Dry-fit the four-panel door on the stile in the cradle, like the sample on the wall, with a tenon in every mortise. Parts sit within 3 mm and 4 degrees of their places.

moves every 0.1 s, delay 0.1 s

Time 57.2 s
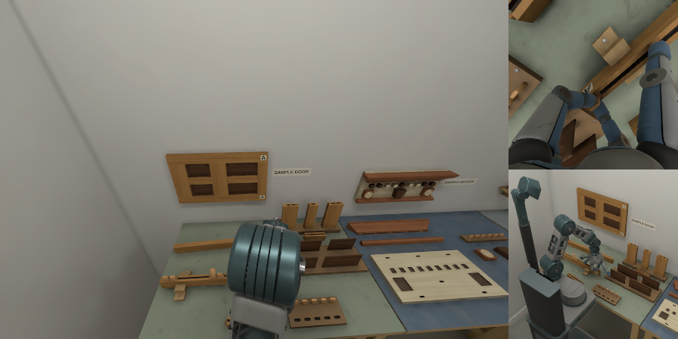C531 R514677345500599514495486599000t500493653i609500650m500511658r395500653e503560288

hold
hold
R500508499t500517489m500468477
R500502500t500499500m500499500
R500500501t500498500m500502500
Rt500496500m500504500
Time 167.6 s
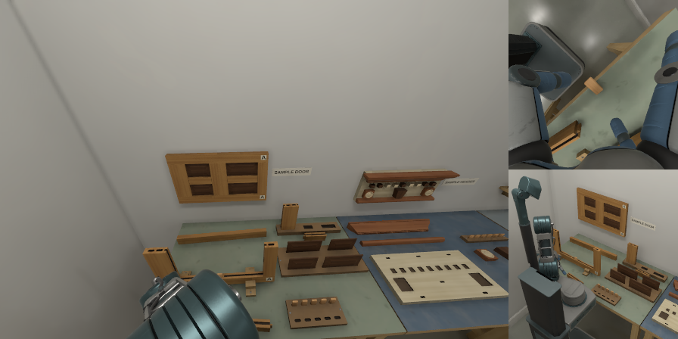C531 R450677294500600500495500600126t500426658i624500638m500571658r376500638e485556264

Rt500488499m500515499
hold
hold
R500494499t500512500m500489500
R500488497
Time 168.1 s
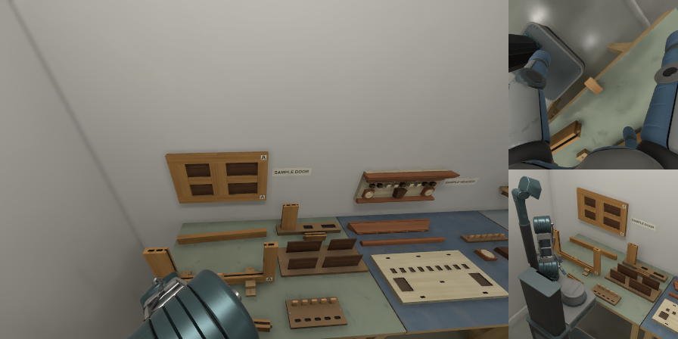C531 R450676294500600500495500600161t500407658i624500638m500593658r376500638e486556263

R501482494t500511499m500489499
R501479493t500510499m500490499
R501481494t500511500m500490500
R500486495t500512500m500488500
R500493497t500512500m500488500
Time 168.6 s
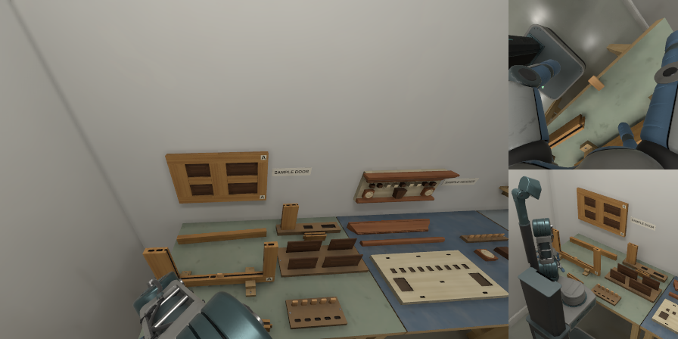C531 R450667291499600500495500600129t500427657i624500638m500575658r376500638e493554256

Rt500512500m500489500
Rt500512500m500489500
R500500501t500512500m500488500
Rt500512500m500488500
Rt500512500m500488500
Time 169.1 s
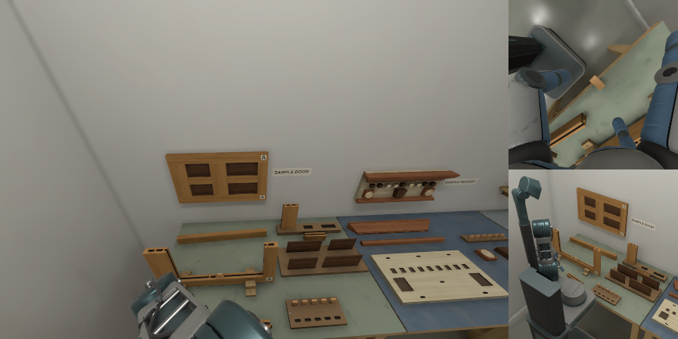C531 R450666291500600500495500600094t500445658i624500638m500558658r376500638e493554255

Rt500512500m500488500
Rt500512500m500488500
Rt500512500m500487500
Rt500512500m500487500
R499500500t500512500m500487500
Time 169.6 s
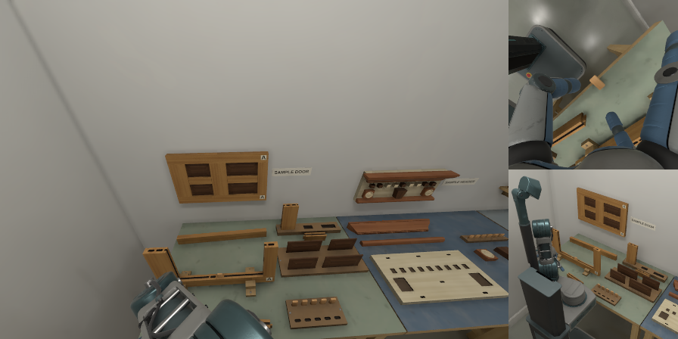C531 R450666291500600500495500600057t500464658i624500638m500540658r376500638e493554255

R498500500500499500500t500505500m500487500e500500506
R496501501500498499500t500505500m500494500e499500508
R495501502500497499500t500504500m500494500e497500509
R493501502500496500500t500506498i499500501m500493497e496500510
R492502502499496500500t500514494i495500504m500480491r503500503e496500512
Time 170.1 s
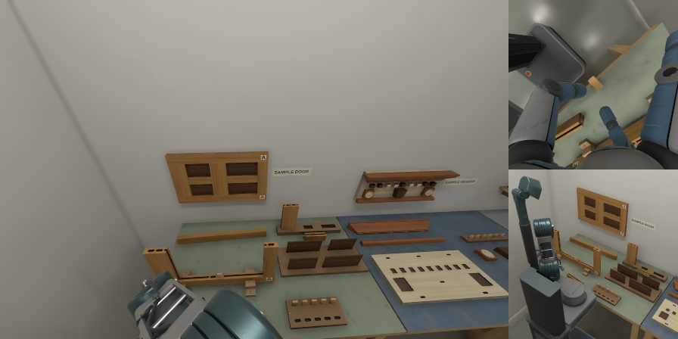C531 R448666291501600500491500600033t500475658i624500638m500527658r376500638e492554259

R492502503499495500500t500500501i501500500m500499500r500500499e496501514
R491502503499495499500t500496502e496501515
R491502502500494499500t500493503e495500516
R492503502500493499500e496500518
R493503502499493499500e497500519
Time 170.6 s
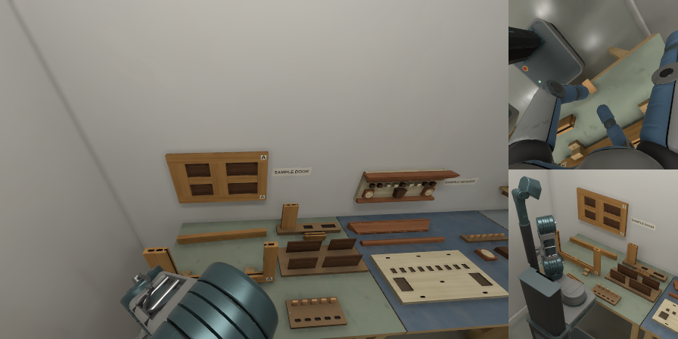C531 R444667292502600499482501598029t500476657i624500638m500523657r376500638e489554268

R494503502499493500500e497501519
R495503501499492499500e498501519
R497504500499492499500e499501520
R499503500500493499500e501501519
R499501500e503500518
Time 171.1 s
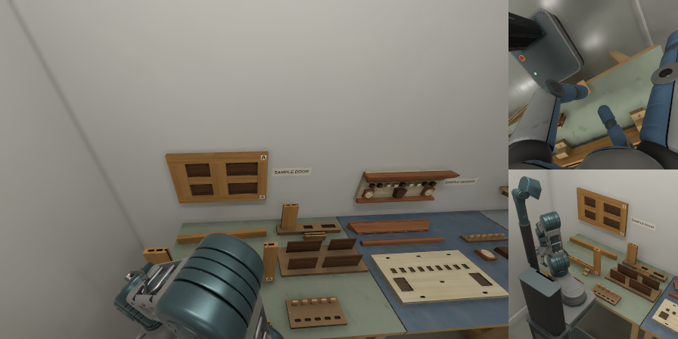C531 R441669293505600499468503595030t500476657i624500638m500524657r376500638e488555278

R499500500500501501500e505500518
R500498501500505501500e508500518
R502497500500507501500e511500517
R504497498501508501500e512501515
R505497496501507501500e513500513
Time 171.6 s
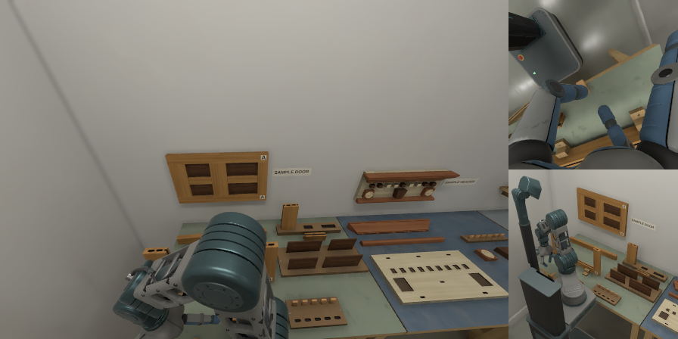C531 R442669293504600500475501597030t500476657i624500638m500524657r376500638e493555287

R506496495500506502500e513500512
R508497495500506502500e514500511
R509497494500506501500e513500510
R509497493500506501500e512501508
R509498493499505501500e512501507
